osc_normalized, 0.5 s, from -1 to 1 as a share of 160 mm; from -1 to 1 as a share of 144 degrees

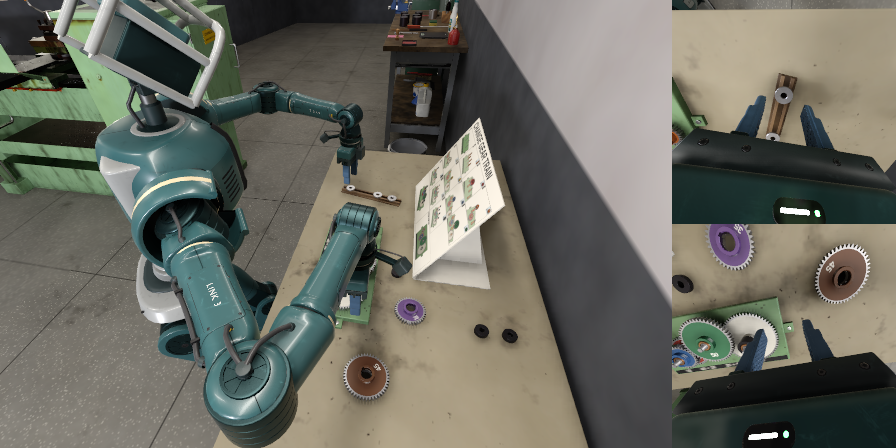R 310 -330 112, 0 0 -100, -52 -85 0, 50. L 514 162 67, 0 0 -100, 73 68 0, 50. Base. Camera 127 -709 687, 26 70 -66, 93 -38 -3

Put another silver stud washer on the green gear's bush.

[0.000, 0.000, 0.000, 0.000, 0.000, 0.000, 0.08, 0.002, -0.005, -0.255, 0.003, 0.001, -0.003, 0.09, 0.000, 0.000, 0.000]
